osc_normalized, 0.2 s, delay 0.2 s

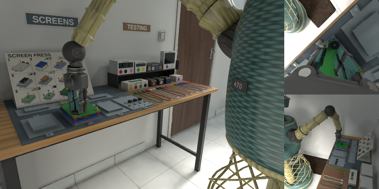R 676 -337 64, 0 0 -100, 92 -38 0, 30. Base. Camera 487 412 349, -10 -95 -29, -99 10 3

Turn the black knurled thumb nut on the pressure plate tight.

[0.060, 0.140, 0.003, 0.000, 0.000, 0.000, 0.47, 0.000, 0.000, 0.000]
